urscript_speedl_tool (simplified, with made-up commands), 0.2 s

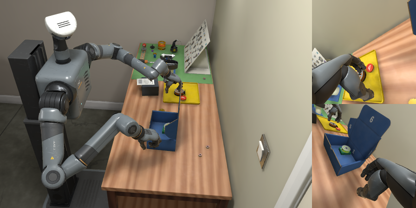R -7 973 949, 0 100 8, 91 -4 40, 31, tips 17 23 124, 26 71 125, 6 70 125, -13 40 66. L 133 995 1454, -7 99 12, -93 -2 -38, 64, tips 17 -6 124, 27 -87 125, 6 -87 125, -13 -40 67. Base. Camera 1893, 2 61 80, 100 -3 0

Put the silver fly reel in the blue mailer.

right: speedl(in_tool([0.000, 0.000, 0.000, 0.00, 0.00, 0.00]), a=5)
right: rq_move(172)
right: set_thumb([0.000, 0.000, 0.000])
right: set_index([0.000, 0.000, 0.000])
right: set_middle([0.000, 0.000, 0.000])
right: set_ring([0.000, 0.000, 0.000])
left: speedl(in_tool([-0.051, -0.074, 0.031, -0.11, 0.03, -0.73]), a=5)
left: rq_move(84)
left: set_thumb([0.000, 0.000, 0.000])
left: set_index([0.000, 0.000, 0.000])
left: set_middle([0.000, 0.000, 0.000])
left: set_ring([0.000, 0.000, 0.000])
set_base([0.000, 0.000, 0.00])
